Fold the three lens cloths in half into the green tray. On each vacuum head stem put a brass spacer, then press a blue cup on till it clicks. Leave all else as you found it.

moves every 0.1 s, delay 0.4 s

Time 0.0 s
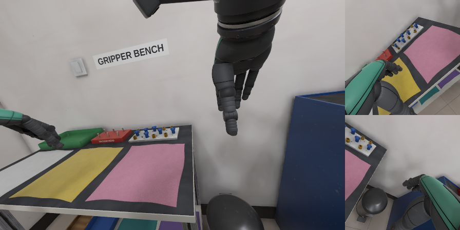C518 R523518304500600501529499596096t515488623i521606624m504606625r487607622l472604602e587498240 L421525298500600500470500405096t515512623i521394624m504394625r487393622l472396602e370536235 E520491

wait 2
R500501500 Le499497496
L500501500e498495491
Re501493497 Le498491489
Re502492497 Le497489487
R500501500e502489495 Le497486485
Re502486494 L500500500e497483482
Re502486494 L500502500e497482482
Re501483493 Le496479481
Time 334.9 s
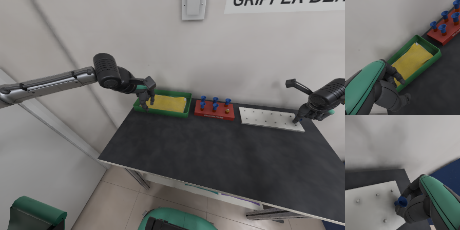C547 R634601338500600500588500547002t515535624i516560625m507544564r490541557l478541552e620533243 L472578341500600500464500407012t515473624i515434626m506457574r490460566l479461560e386531280 E514535

R489485502500499500500
R482486503500497500500
R477489505500497500500
R475494505500497500500
R473497505500497500500
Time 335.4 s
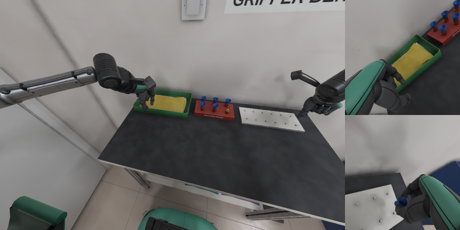C547 R633593339500600500588500547002t515535624i516560625m507545563r490542556l478541551e621531242 L472578341500600500464500407012t515473624i515434626m506457574r490460566l479461560e386531281 E514535

R472498505500496500500
R469498506500496500500
R467499506500496500500
R465499507500496501500e493496513
R465499507500495501500
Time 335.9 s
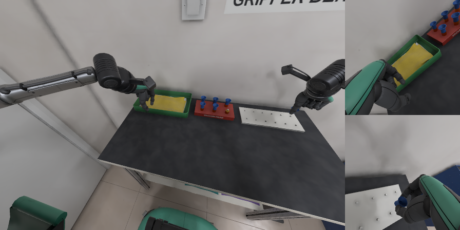C547 R622588341500600500586500552002t515535624i516560625m507545563r490542556l478541551e620529244 L472578341500600500464500407012t515473624i515434626m506457574r490460566l479461560e386531281 E514535

R463498507500495500500
R463499507500496500500
R463499507500496500500
R464499507500496500500
R466499507500497500500
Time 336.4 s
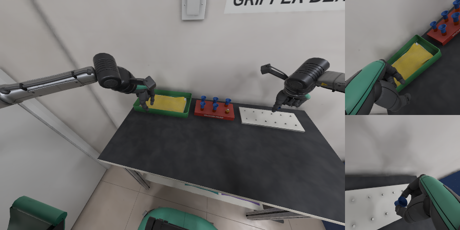C547 R604588344500600500581500558002t515535624i516560625m507545563r490542556l478541551e616528250 L472578341500600500464500407012t515473624i515434626m506457574r490460566l479461560e386531281 E514535

R468499506500498500500
R470500505500498500500
R472500505
R475500505500499501500
R477499505500499501500
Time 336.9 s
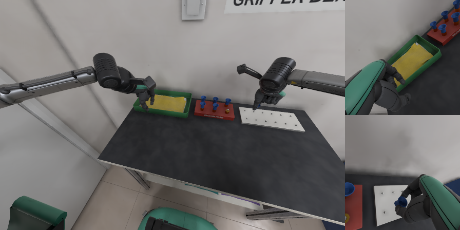C547 R587587347500600500577500564002t515535624i516560625m507545563r490542556l478541551e611528258 L472578341500600500464500407012t515473624i515434626m506457574r490460566l479461560e386531281 E514535

R480500504
R482501503
R484503503
R485505503
R486506502
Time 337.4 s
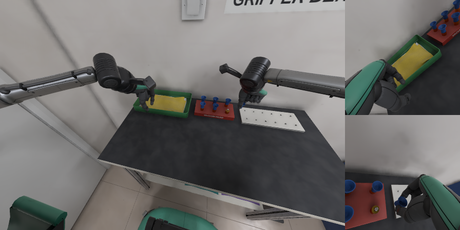C547 R571587350500600500575500566002t515535624i516560625m507545563r490542556l478541551e604528265 L472578341500600500464500407012t515473624i515434626m506457574r490460566l479461560e386531281 E514535

R488506502
R493504501
hold
hold
hold
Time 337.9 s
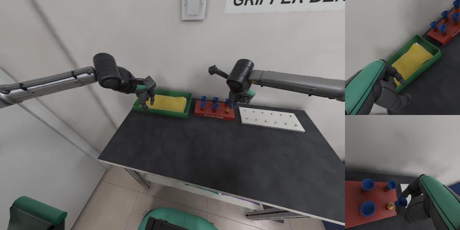C547 R562589351500600500575500566002t515535624i516560625m507545563r490542556l478541551e599529270 L472578341500600500464500407012t515473624i515434626m506457574r490460566l479461560e386531281 E514535

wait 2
R500500500
R501501500
R501502500
R501503500
R500503500
R500503500
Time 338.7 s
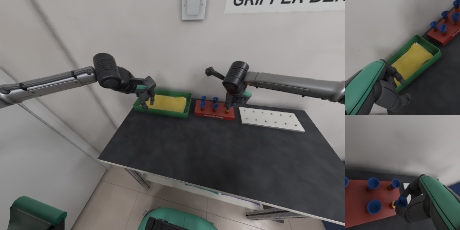C547 R561591352500600500575500566003t515535624i516561625m507545563r490542556l478541551e598530271 L472578341500600500464500407012t515473624i515434626m506457574r490460566l479461560e386531280 E514535

R500503500
R500503499
R500504499
R500503500
R500503500
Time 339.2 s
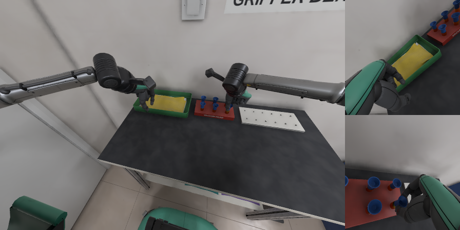C547 R561592352500600500575500566003t515535624i516561625m507545563r490542556l478541551e598531271 L472578341500600500464500407012t515473624i515434626m506457574r490460566l479461560e386531280 E514535

R500503500
hold
hold
hold
Rt503517494i503483494r500501500
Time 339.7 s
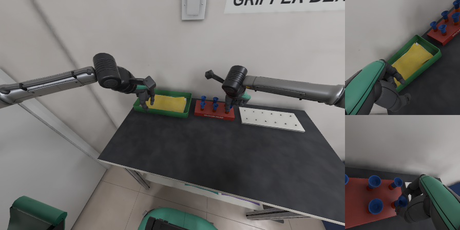C547 R561594352500600500575500566003t515535624i516561625m507545563r490542556l478541551e598531271 L472578341500600500464500407012t515473624i515434626m506457574r490460566l479461560e386531281 E514535

R500502500t504526490i505474489
R500503500t504526489
R500504500
Ri505475489
R500504500
R500505500
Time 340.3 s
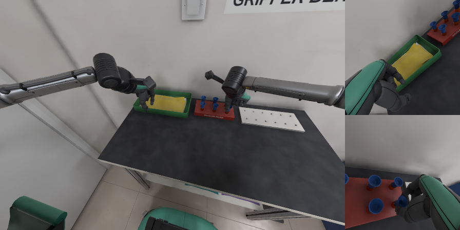C547 R561594352500600500575500566003t515535624i516560625m507545563r490543556l478541551e598531271 L472578341500600500464500407012t515473624i515434626m506457574r490460566l479461560e386531281 E514535

hold
R500506500
hold
R500507500
hold
R500508501
hold
R499507501
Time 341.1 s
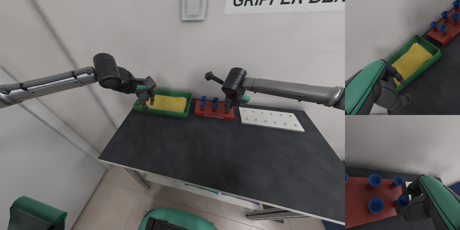C547 R561595352500600501575500566001t516536623i516560625m507544563r490543556l478541551e598532271 L472578341500600500464500407012t515473624i515434626m506457574r490460566l479461560e386531281 E514535

hold
R499507501
hold
hold
hold
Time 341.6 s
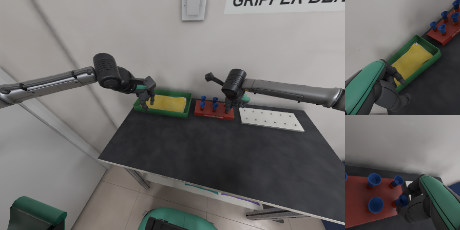C547 R561596352500600501575500566000t514537623i516559624m507544563r490543556l478541551e598532271 L472578341500600500464500407012t515473624i515434626m506457574r490460566l479461560e386531281 E514535

R498504502t504512496i502488496
R498502502t501500500i500499500
R498500502t500499500i500501500
R498499501t501499500i500501500
R499497501t501499500i500501500
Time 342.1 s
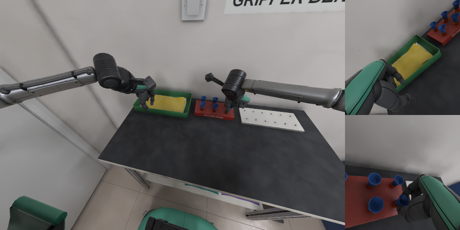C547 R561596352500600501575500566000t513537623i516558624m507544563r490543556l478541551e598532271 L472578341500600500464500407012t515473624i515434626m506457574r490460566l479461560e386531281 E514535

R499495500t501498500i500502500
R499495500t501497500i500503500
R499496500t501497499i500503499
Rt501497500i500502500m500500501r500500501l500500501
Rt501497501m500499505r500498503
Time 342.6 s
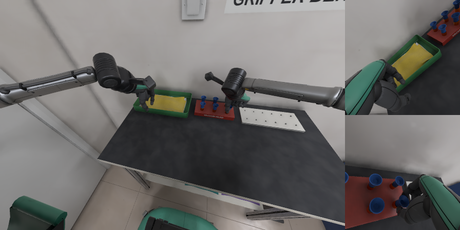C547 R561595352500600500575500566005t512534623i515562625m507544563r490543556l478541551e598532271 L472578341500600500464500407012t515473624i515434626m506457574r490460566l479461560e386531280 E514535

Rt502497501i500501501m500500506r500497504l501498505
Rm500499504r500497504l500499503
Ri500501500m499498504r500499506l501498504
Rt500499501m499499504l501498503
Rl501499503
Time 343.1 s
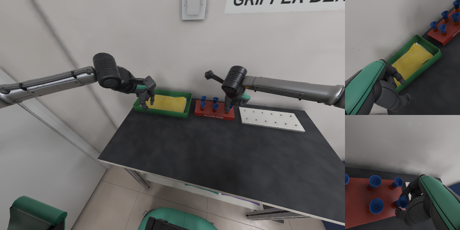C547 R561594352500600500575500566011t514529624i516565625m507544566r490542558l478541552e598531271 L472578341500600500464500407012t515473624i515434626m506457574r490460566l479461560e386531280 E514535

Rr500500502
Rm500501502r500501501
R501500499l500501501
hold
Rl500500501
R500500500
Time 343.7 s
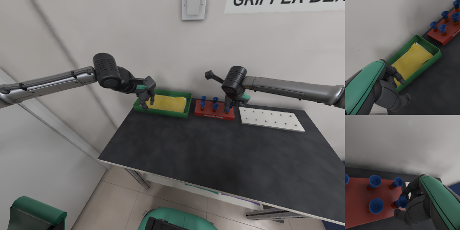C547 R561594352500600500575500566013t515527625i516567625m506543572r490540566l479539558e598531271 L472578341500600500464500407012t515473624i515434626m506457574r490460566l479461560e386531280 E514535

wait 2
R499500501
Rt500507499i499496500
hold
Rt500506500i500496500
Rt500504500i500495500
Rt500498500
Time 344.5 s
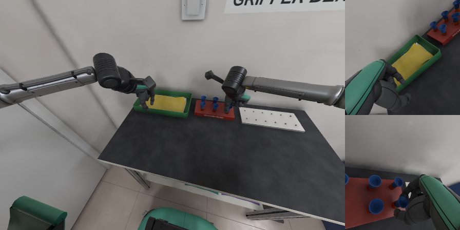C547 R561594352500600500575500566013t515527625i516567625m506543574r490541566l479539560e598531271 L472578341500600500464500407012t515473624i515434626m506457574r490460566l479461560e386531281 E514535

Rt500501500i500499500
Rt502515495i502487495m500500499r500500499l500500499
Rt504530488i505475489m500500497r500500497l501500497
Rt505537481i507467482
Rt505535482m500500497r500500497l501501497
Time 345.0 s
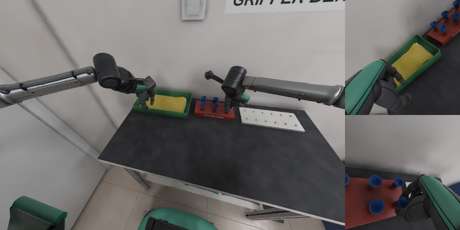C547 R561594352500600500575500566006t515532625i515562626m506543574r490541566l479539560e598531271 L472578341500600500464500407012t515473624i515434626m506457574r490460566l479461560e386531281 E514535

Ri507467482m500500497r500500497l501501497
Rm500500497
Rm500500497r500500497l500500498
hold
Rt508534483m500500497r500501497l500500498
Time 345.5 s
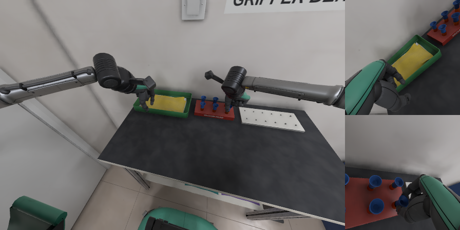C547 R561594352500600500575500566001t514536623i516560625m506544571r490540563l479539557e598531271 L472578341500600500464500407012t515473624i515434626m506457574r490460566l479461560e386531281 E514535

hold
Rm500500497r500501498l500501498
hold
R500501500
Rm500501499r499501499l500501499
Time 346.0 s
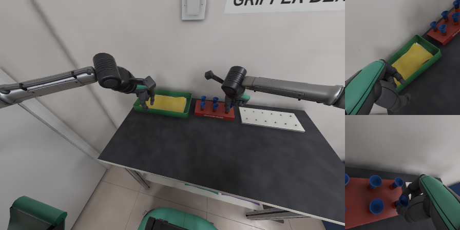C547 R561594352500600500575500566001t513536624i516560625m506544566r490541558l479540553e598531271 L472578341500600500464500407012t515473624i515434626m506457574r490460566l479461560e386531281 E514535

R500502500
hold
R500502500
R500503500
R500503500
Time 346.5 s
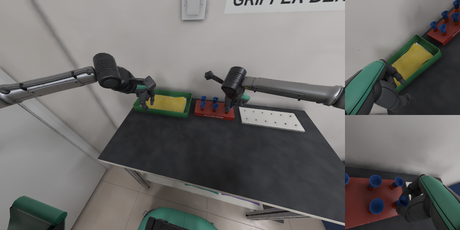C547 R561595352500600500575500566001t514536624i516560625m506544563r490542557l478541551e598532271 L472578341500600500464500407012t515473624i515434626m506457574r490460566l479461560e386531281 E514535

R500504500
hold
R500505500
R500506500
hold
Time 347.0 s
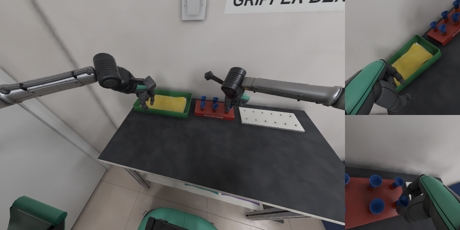C547 R561595352500600501575500566001t514536624i516560625m506545563r490542556l478542551e598532271 L472578341500600500464500407012t515473624i515434626m506457574r490460566l479461560e386531281 E514535

R500507500
hold
R500508500
hold
R500509500t509534482i507468483r500501500
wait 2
R501508500
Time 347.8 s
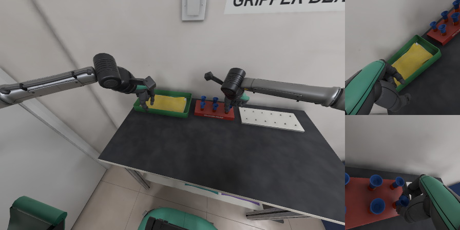C547 R561595353500600501575499566001t514536624i516560625m506545563r490542556l478542551e597532272 L472578341500600500464500407012t515473624i515434626m506457574r490460566l479461560e386531281 E514535

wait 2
R500506500
R500503500
R500501500
R500500500
R500498500
R500497500
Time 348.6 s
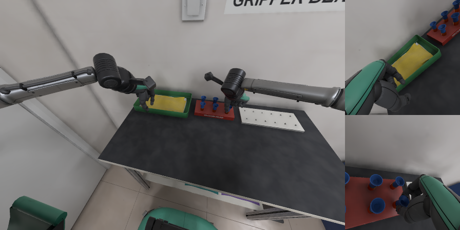C547 R561595352500600501575499566001t514536623i516560625m506545563r490543556l478542551e598532272 L472578341500600500464500407012t515473624i515434626m506457574r490460566l479461560e386531281 E514535

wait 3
R500497501
R500496501
hold
R500496500
hold
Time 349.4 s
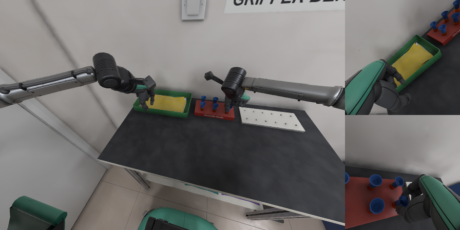C547 R561595352500600500575500566002t515536623i516560625m506545563r490543556l478542551e598532271 L472578341500600500464500407012t515473624i515434626m506457574r490460566l479461560e386531280 E514535

R499496499
hold
hold
R500497500
hold
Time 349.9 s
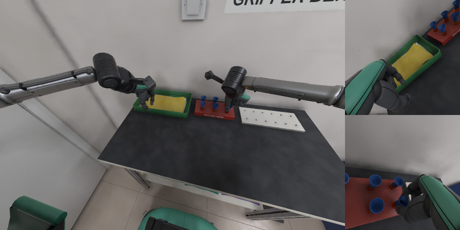C547 R561594352500600500575500566001t515536623i516560625m506545563r490543556l478542551e597531271 L472578341500600500464500407012t515473624i515434626m506457574r490460566l479461560e386531280 E514535

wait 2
R500498499
R500499499
R499500499
R499499499
hold
Rt506527488i505475488
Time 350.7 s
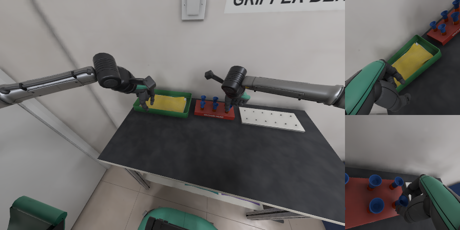C547 R561594352500600500575500566002t515536624i516560625m506545563r490543556l478542551e597531271 L472578341500600500464500407012t515473624i515434626m506457574r490460566l479461560e386531280 E514535

Rt502509497i501491497
Rt500499500i500501500
Rt500499500i500501500
Rt501499500i500501500
Rt501499500i500501500
Rt501494500i500505500m500500502r500499501l500499501
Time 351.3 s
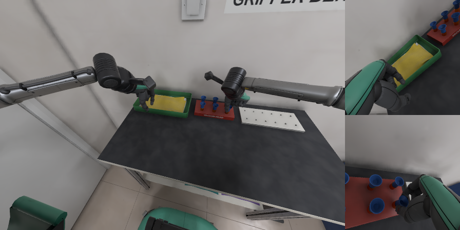C547 R561595352500600500575500566002t515535624i516560625m506545563r490543556l478542551e597532271 L472578341500600500464500407012t515473624i515434626m506457574r490460566l479461560e386531280 E514535

Rt500488500i500512500m500501504r500500503
Rt500490500i500510500m500500505r500500504l500499504
Ri500504500m500500506r500499503
Rm500499505r500497504l501499506
Rm500499505r500498504l501500503
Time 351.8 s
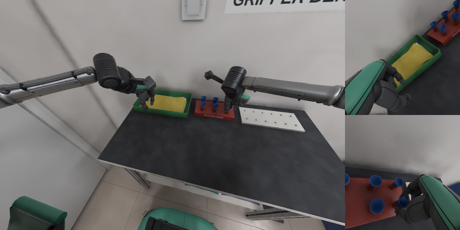C547 R561594352500600500575500566008t515531624i515564625m506545563r490543556l478541551e598531271 L472578341500600500464500407012t515473624i515434626m506457574r490460566l479461560e386531281 E514535

Rr500498503l500500503
Rr500500502l500500502
Rm500500501r500500502
hold
hold
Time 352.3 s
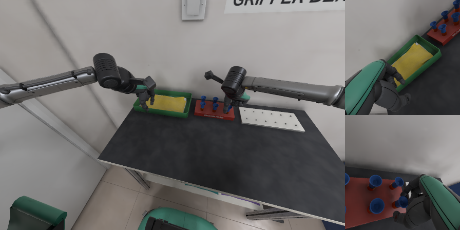C547 R561594352500600500575500566022t515521624i515573625m506544572r490540563l478540557e598532271 L472578341500600500464500407012t515473624i515434626m506457574r490460566l479461560e386531281 E514535

Rl501499501
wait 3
R500497500
R500494500
R500489500
R500485500
R500481500e500489500
R500479499
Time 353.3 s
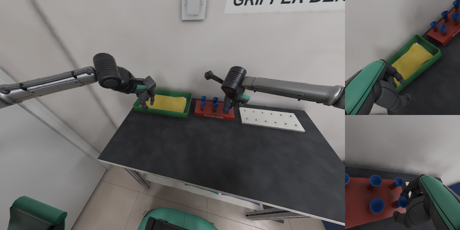C547 R561594352500600500575500566022t515521624i515573625m506544574r490540566l479539560e598531271 L472578341500600500464500407012t515473624i515434626m506457574r490460566l479461560e386531281 E514535

R500486499
hold
hold
R500496498t500496500i500504500 L500499499t500503500i500497500
R501492496t500491500i500509500 L499498498t500508500i500492500
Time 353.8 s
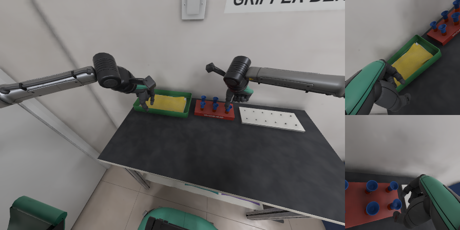C547 R561586352500600500575500566022t515521624i515573625m506544574r490540566l479539560e598527271 L472578341500600500464500407012t515473624i515434626m506457574r490460566l479461560e386531280 E514535

R501490494t500486500i500514500 L499497497t500513500i500487500
R501490493t500483500i500516500 L499497497t500516500i500484500
R501489492t500482500i500517500 L499497497t500518500i500483500
R502488491t500482499i500516499 L498497497t500518500i500483500
R502488490t500486499i500513498 L498496497t500518500i500483499
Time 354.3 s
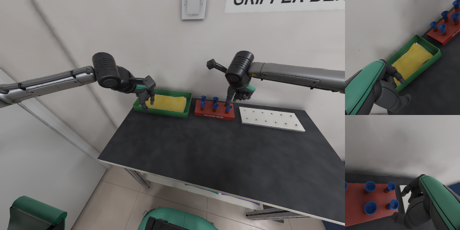C547 R561583351500600500575500566028t515517624i515577625m506544574r490540566l479539560e599526270 L472577340500600500464500407017t515476624i515431626m506457574r490460566l479461560e386531280 E514535

R502488488 L498496496t500515499i500485498
R502489486i500502499 L498496495t500509498
R502490484 L498495495
R503490483 L498494495
R503490482 L498494495t500501500
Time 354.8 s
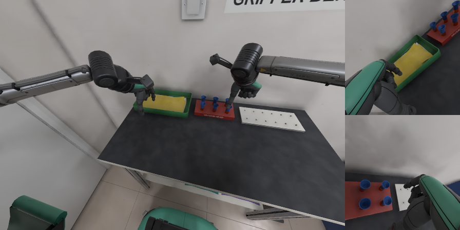C547 R561578347500600500575500566069t515490624i515603624m506544574r490540566l479539560e602523267 L471576339500600500464500407059t515503625i515403626m506457574r490460566l479461560e385531279 E514535

R503490480 L498495495
R503491479 L498495495
R503492478 L498494495
R503492478 L498494495
R503493478 L497495495
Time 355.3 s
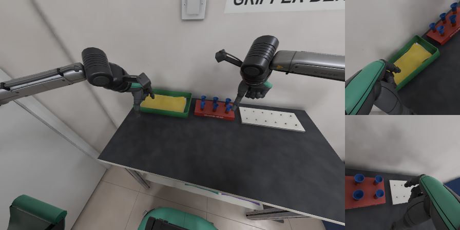C547 R563572338500600501575500566072t515487623i515605623m506544574r490540566l479539560e606521262 L470574336500600500464500407071t515512623i515396624m506457574r490460566l479461560e384530277 E514535

R503494479 L497496495
R503496480 L498496495
R503496481 L499495496
R502497483 L499496496
R502498484 L498496497
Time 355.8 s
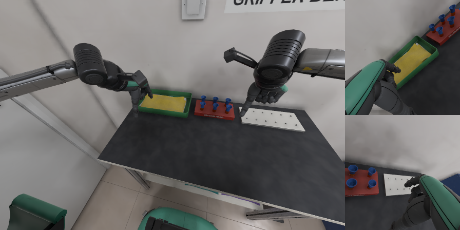C547 R565569328500600501575500566072t515487623i515605623m506544574r490540566l479539560e612520255 L469571334500600500464500407071t515512623i515396624m506457574r490460566l479461560e382530275 E514535

R502498485 L498497497
R502498487 L499497497
R501499488 L499497497
R501500489
R501500493
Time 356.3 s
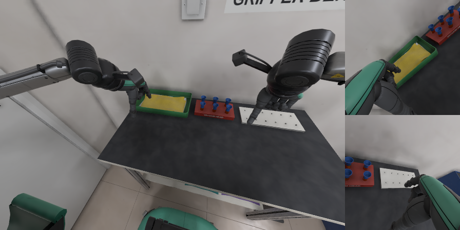C547 R566567318500600501575500566072t515487623i515605623m506544574r490540566l479539560e616520249 L468569332500600500464500407071t515512623i515396624m506457574r490460566l479461560e382530273 E514535

hold
hold
hold
L500499499
hold
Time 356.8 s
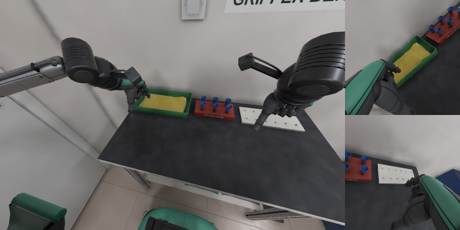C547 R567567312500600500575500566072t515487623i515605623m506544574r490540566l479539560e618520245 L467568331500600500464500407071t515512623i515396624m506457574r490460566l479461560e381529273 E514535

hold
L500500500
hold
hold
hold
hold
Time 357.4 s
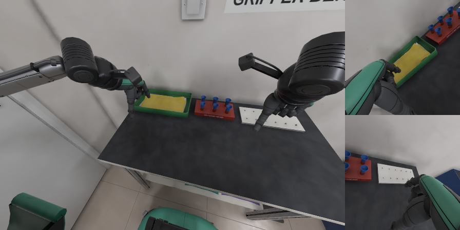C547 R567567312500600500575500566072t515487623i515605623m506544574r490540566l479539560e618520245 L468568331500600500464500407071t515512623i515396624m506457574r490460566l479461560e381529273 E514535

hold
hold
hold
hold
hold
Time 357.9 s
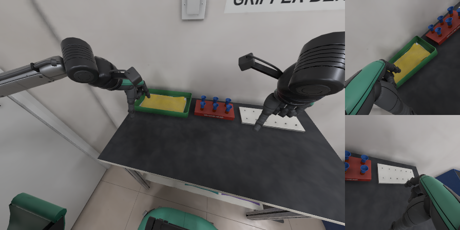C547 R567567312500600500575500566072t515487623i515605623m506544574r490540566l479539560e618520245 L468568331500600500464500407071t515512623i515396624m506457574r490460566l479461560e381529273 E514535

hold
hold
hold
hold
hold
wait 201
done
